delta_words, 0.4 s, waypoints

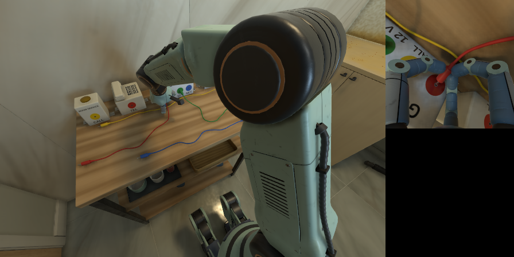R -135 442 510, -6 88 47, -81 23 -53, 8, tips 0 -15 132, 8 7 130, -6 8 130. Base. Camera 460, 0 78 63, 100 0 0

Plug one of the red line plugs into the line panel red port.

R left 3 up 12 tipaway 7 ccw 1 tipleft 4 close 8t500510494i492494493m506492494 B500500500
